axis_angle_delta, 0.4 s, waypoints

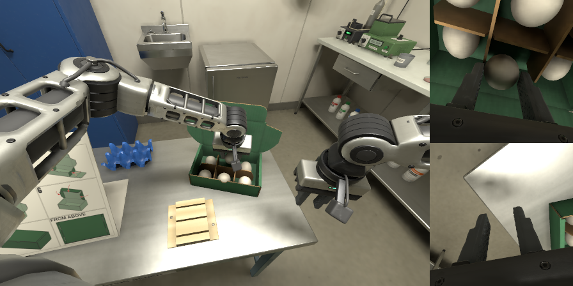R 363 -139 142, 4 0 -100, -8 100 0, 30. L 513 75 69, 30 3 -95, -11 99 0, 43. Base. Head 16 45. Camera 119 22 526, 68 19 -71, 27 -96 0

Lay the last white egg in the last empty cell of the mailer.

right position: 0.0 0.0 0.0
left position: -0.1 1.1 -0.2; gripper: 4.1
